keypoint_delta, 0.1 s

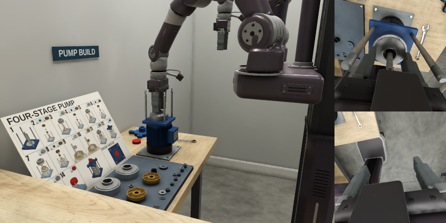R 266 25 1301, -1 100 0, 37 0 93, 94. L -33 266 1059, 1 100 0, 38 0 93, 58. Base. Camera 1180, 0 26 97, 100 0 0

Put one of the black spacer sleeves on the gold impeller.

R500500500 L500500500505500514494500485 B500500500
